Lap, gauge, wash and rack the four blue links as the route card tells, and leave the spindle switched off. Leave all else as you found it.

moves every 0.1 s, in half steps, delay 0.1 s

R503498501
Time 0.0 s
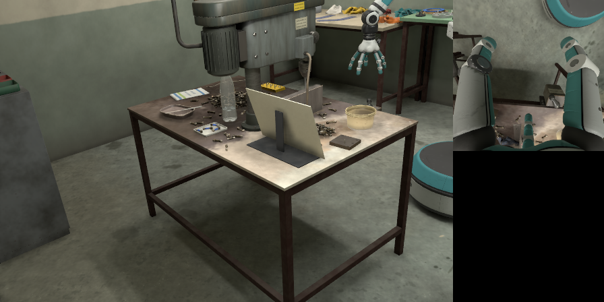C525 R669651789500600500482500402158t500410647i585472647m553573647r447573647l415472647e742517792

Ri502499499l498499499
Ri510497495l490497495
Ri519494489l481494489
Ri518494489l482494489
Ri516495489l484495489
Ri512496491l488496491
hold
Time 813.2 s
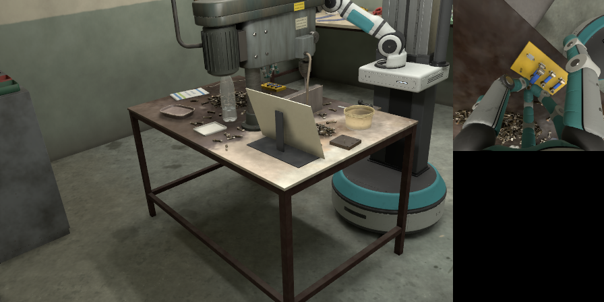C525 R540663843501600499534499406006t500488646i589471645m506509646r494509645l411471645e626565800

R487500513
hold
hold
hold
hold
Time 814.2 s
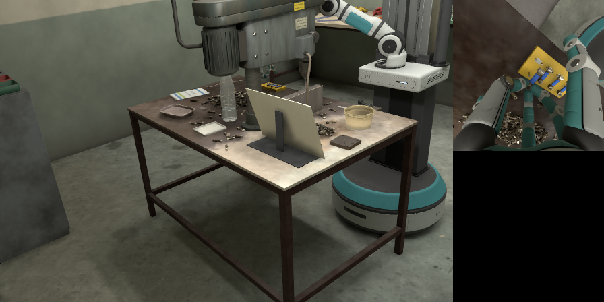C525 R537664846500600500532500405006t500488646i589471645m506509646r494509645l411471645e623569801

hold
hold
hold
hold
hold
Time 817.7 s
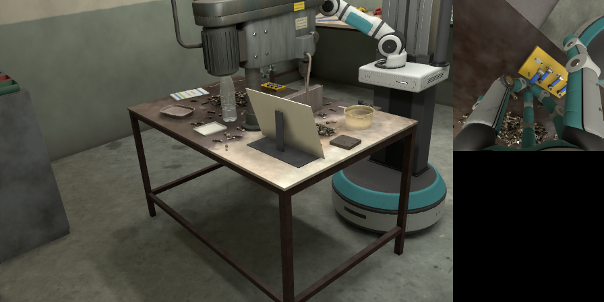C525 R537664846501600500533500405006t500488646i589471645m506509646r494509645l411471645e623569801

R503532501506496487500
R503530501505498490500
R502526499
R502520499
R502516499499500503500
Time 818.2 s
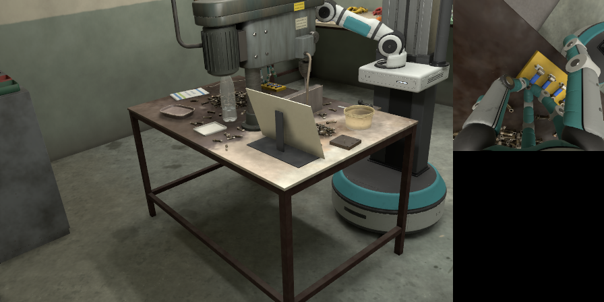C525 R537672846509599504535501406006t500488646i589471645m506509646r494509645l411471645e619576801

R503516501498500505500
R503510501498500505500
R502506499
hold
hold
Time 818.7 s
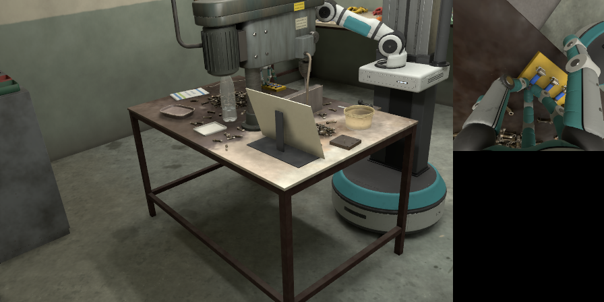C525 R538675846506600503535501406006t500489646i589471645m507509646r494509645l411471645e619576802

hold
hold
Rt500507496m495494496r504495497
Rt500502499m499498499r501499499
Rt500499500m500501500r499500500
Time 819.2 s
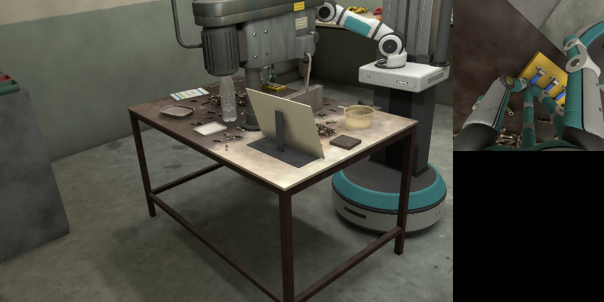C525 R537675846506600503535501406006t500488646i589471645m507509646r494509645l411471645e619576802

Rr499501500
Rt500499500m501501500
Rt500498500m501502500r499501500
Rt500496500m502504500r497503500
Rt500494501m503505501r496504501
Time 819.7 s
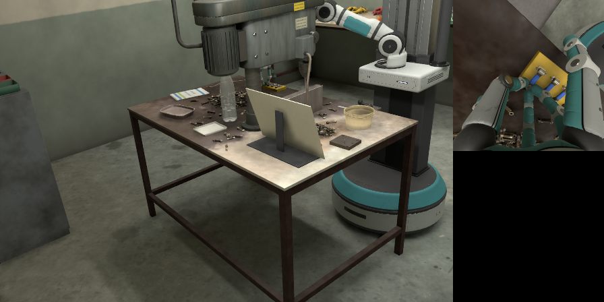C525 R537675846506600503535501406009t500487645i589471645m508510645r493510645l411471645e619576802

Rt500494501r496504501
Rt500494502m503505502r496504502
Rr496504502
Rt500495502m503505502r496504502
hold
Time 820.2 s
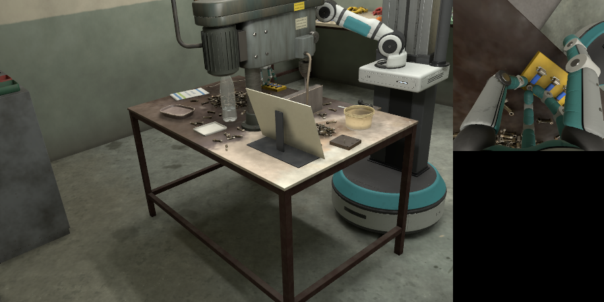C525 R537675846506600503535501406015t500484645i589471645m509512645r491512644l411471645e619576802

Rt500496503i524492484r496504503l476493484
Rt500499500i523492485m500500501r499501501l477493485
Rt500503499i514495490m498497499r501499500l486496491
Rt500505497i499500500m496495497r502497498l504501503
Rt500505498i494502505r502497499l506502505
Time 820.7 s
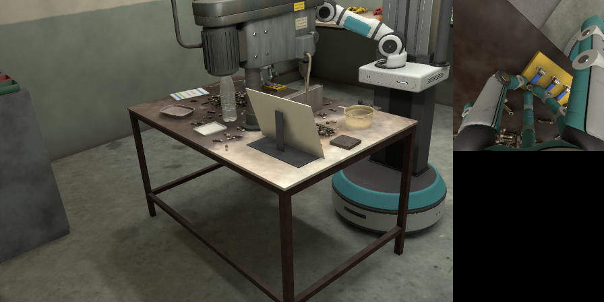C525 R537675846506600503535501406015t500484644i608465633m510513645r491512644l391465633e619576802

Rt500502499i494502505m497497498r501499499l506502505
Ri494502504m499500500r500500501l506502504
Ri494502504l506502504
Rt500500501i494502504r499501501l506502504
Ri494502504l505502503
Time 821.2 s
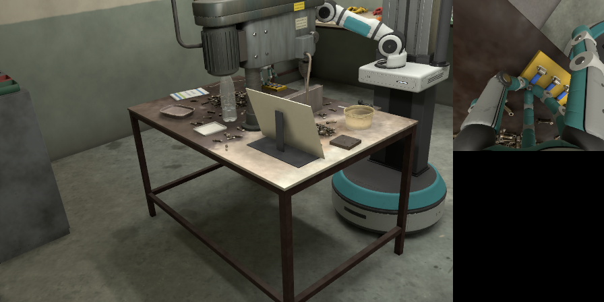C525 R537675846506600503535501406011t500487643i599468640m509510644r493511643l401468640e619576802

Ri496501502m499501500r498501501
Rt500498501i499500500m499501501l501500500
Ri502499499m500501501r498501502l498499499
Rt500497501i505498497m500502501r497502502l495498497
Ri506498496l493498496
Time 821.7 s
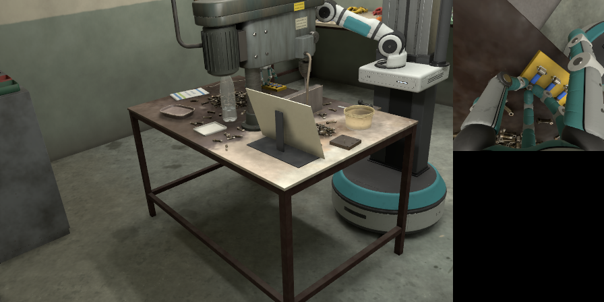C525 R537675846506600503535501406011t500486644i597468642m509511645r492511644l404469642e619576802

Rt500497502i507498495m501502501r498503502l493498495
Rt500497502i507498495l493498495
Ri506498496m501503501r497503502l494498496
Ri505499496l495498496
Ri503499497
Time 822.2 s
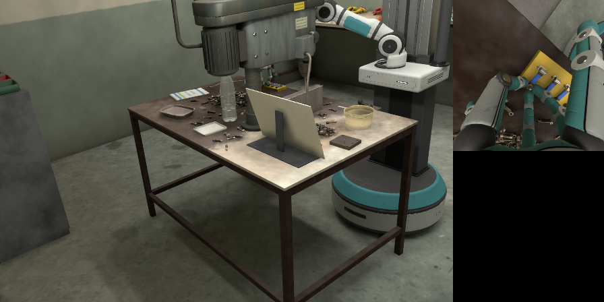C525 R537675846506600503535501406012t500486644i607465635m509511645r492511644l393465635e619576802

Ri503499497l497499497
Rt500496502l495499496
R504498499i506498495e500494500
R504486499m501503501r497503502l495498496e500482500
R502470499m501502501e500470500
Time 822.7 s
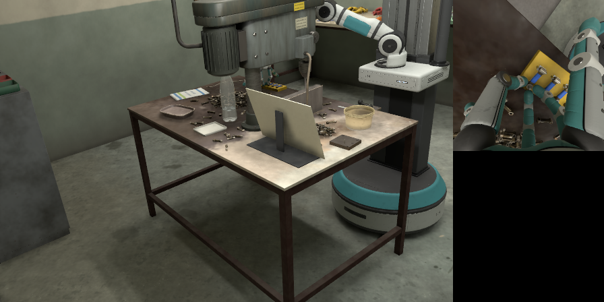C525 R538675846506600503535501406015t500484645i607465634m510512645r491512645l391465633e619576802

R501456497i504499496l497499497e500460500
R501446497m501501501e502454499
R502444499e502454499
R503448501i503499497e502456499
R502454499e500458500
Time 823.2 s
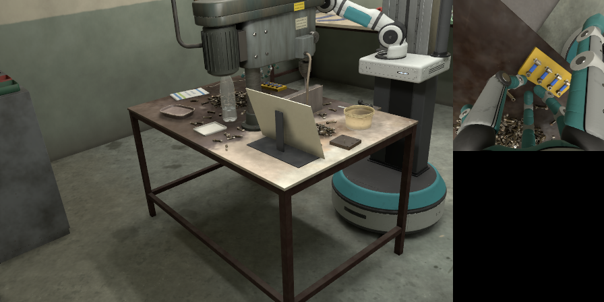C525 R537662846506600503535501406020t500482646i610464632m511515646r490514646l387463629e619565802

R502454499e500458500
R502456499e500458500
R502456499e500458500
R502456499e500458500
R502456499e500458500
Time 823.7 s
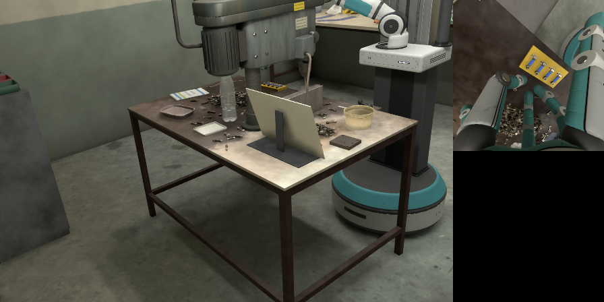C525 R537650846506600503535501406020t500482646i612464630m511515647r490514646l387463629e619552802

R502454499e500458500
R504458499e500458500
R502468499e498462501
R502482499
hold
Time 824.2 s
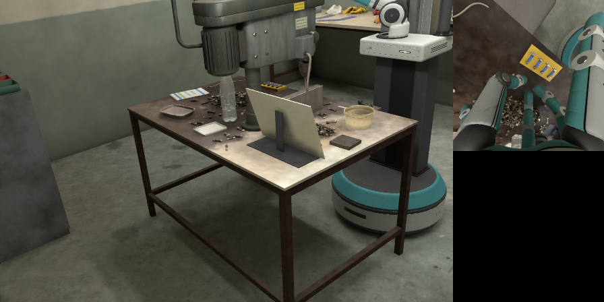C525 R537640846506600503535501406020t500482646i612464630m511515647r490514646l387463629e619541802

hold
hold
hold
hold
hold
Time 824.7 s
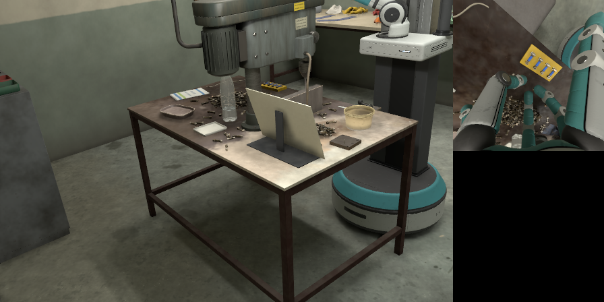C525 R537640846506600503535501406020t500482646i612464630m511515647r490514646l387463629e619540802

hold
hold
hold
hold
hold
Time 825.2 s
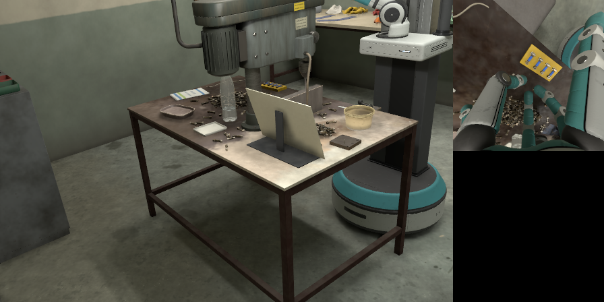C525 R537640846506600503535501406020t500482646i612464630m511515647r490514646l387463629e619540802

hold
hold
hold
hold
B498503498
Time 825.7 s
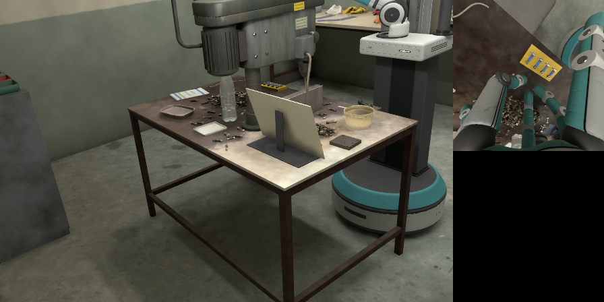C525 R537640846506600503535501406020t500482646i612464630m511515647r490514646l387463629e619540802

B490508494
B480515489
B470522484
B462528479
B456532476
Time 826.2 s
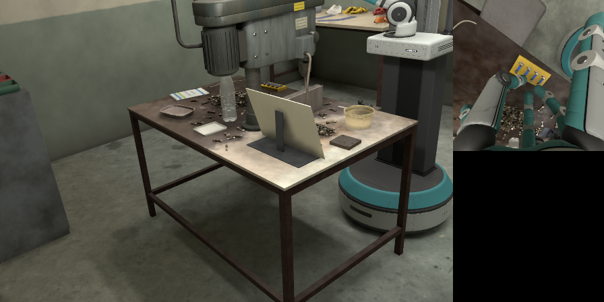C525 R553640853507600503531501405020t500482646i612464630m511515647r490514646l387463629e630540805

B452535473
B450537472
R502498499 B450538472
B452536473
B456533474
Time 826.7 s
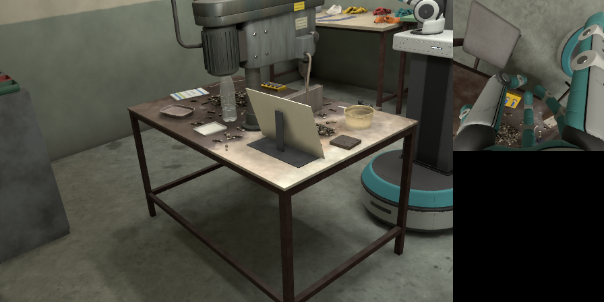C525 R596639869507600502521501402020t500482646i612464630m511515647r490514646l387463629e666540813

B462529477
B469523482
B477516488
B487509493
hold
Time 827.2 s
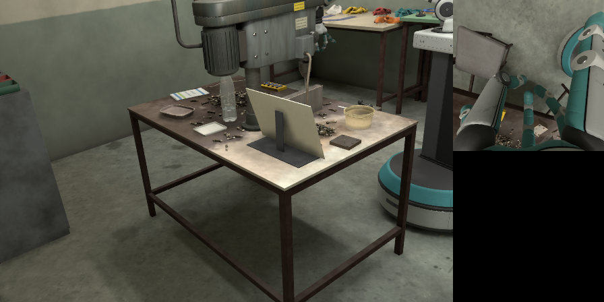C525 R623639876506600501514501401020t500482646i612464630m511515647r490514646l387463629e693540816

hold
hold
hold
hold
hold
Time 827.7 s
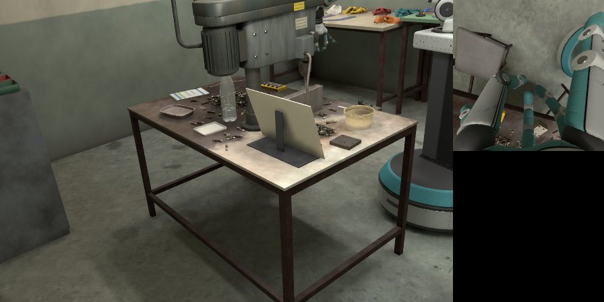C525 R624640877507600501514501401020t500482646i612464630m511515647r490514646l387463629e694540816

hold
hold
hold
hold
hold
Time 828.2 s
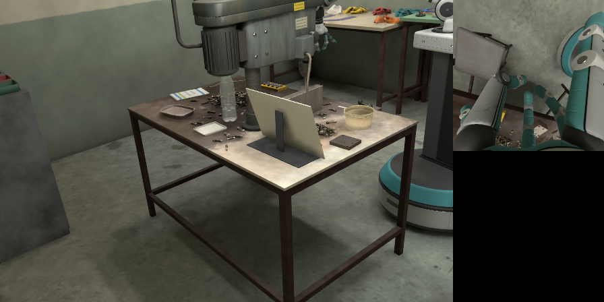C525 R624640877507600502514501401020t500482646i612464630m511515647r490514646l387463629e695540816

hold
hold
hold
R506502481500508500500t500498500m501501500r499502501
R510506456501518502500t500496500m502503500r497504501
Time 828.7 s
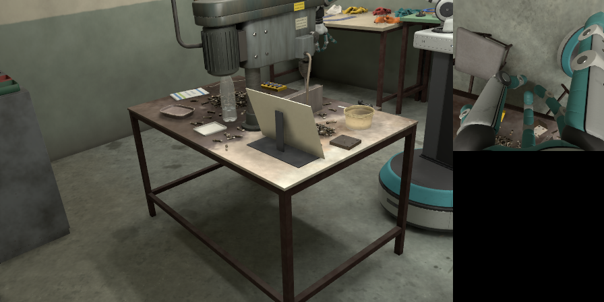C525 R625640876507600501513501401020t500482646i612464630m511515647r489514646l387463629e695540816

R515512425503530503500t500496500m502503500
R518518399503542501500
R521522383503548501500
R522524378503552503500
R523524376501552504500
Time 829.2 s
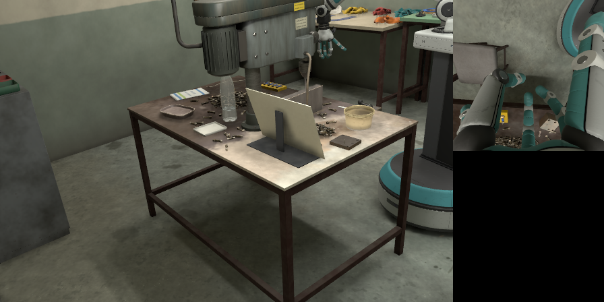C525 R629645851505600502477503403029t500478646i612464630m513518647r487518647l387463629e697528806

R523524376501552502500
R524524378501552502500
R524524378501552502500
R523524376501552502500
R523526376499552503500
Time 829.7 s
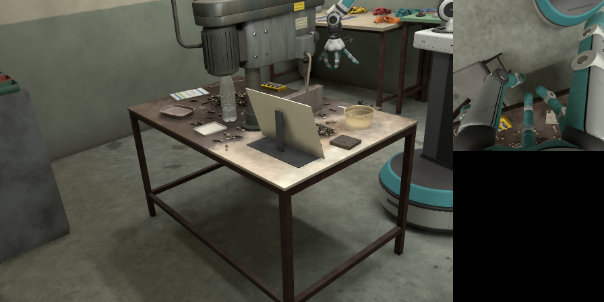C525 R635653817504600502433504426029t500478646i612464630m513518647r487518647l387463629e699518791

R524524378499554503500
R524524378499554503500
R522524378499552503500
R522526378499552503500
R524526378499552503500
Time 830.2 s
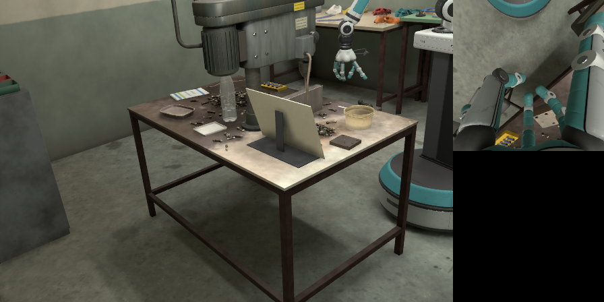C525 R641660783502600501406502467029t500478646i612464630m513518647r487518647l387463629e698514776

R524524378499552503500
R521524383498550501500
R520522392498546501500
R515516419499536503500
R510510450498524501500
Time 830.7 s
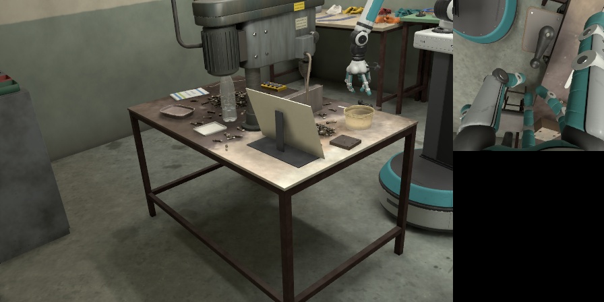C525 R647667751500600501401500513029t500478646i612464630m513518647r487518647l387463629e697516759

R505504477
R500500494498502501500
hold
hold
hold
